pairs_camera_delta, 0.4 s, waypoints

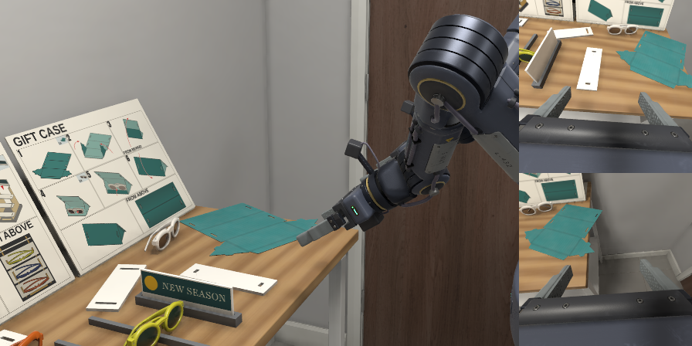R 258 -1 1482, -72 46 52, 45 -27 85, 110. L 104 96 1183, -72 47 52, 44 -27 85, 110. Base. Camera 554, -3 -96 -29

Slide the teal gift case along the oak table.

R: position x=+0 y=+0 z=-1 | L: position x=-55 y=-4 z=+127 rotation rx=-3.7 ry=+13.1 rz=-1.2
